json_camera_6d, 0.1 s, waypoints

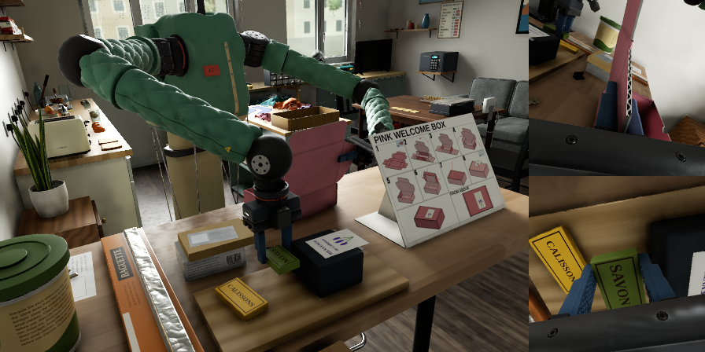R 21 160 780, 5 93 35, 86 -22 46, 50. L 226 -56 1115, -80 25 -54, -59 -47 66, 2. Base. Camera 526, -5 -93 -36
{"right": {"position": [0.021, 0.160, 0.780], "rotation": [-0.510, -0.280, 0.813, 0.859, -0.224, 0.461], "gripper": 0.050}, "left": {"position": [0.226, -0.056, 1.115], "rotation": [0.088, -0.844, -0.529, -0.590, -0.472, 0.656], "gripper": 0.002}, "base": [0.000, 0.000, 0.000]}

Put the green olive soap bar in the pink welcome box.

{"right": {"position": [0.021, 0.155, 0.777], "rotation": [-0.515, -0.280, 0.810, 0.855, -0.223, 0.467], "gripper": 0.047}, "left": {"position": [0.226, -0.055, 1.114], "rotation": [0.079, -0.849, -0.523, -0.590, -0.462, 0.662], "gripper": 0.000}, "base": [0.000, 0.000, 0.000]}
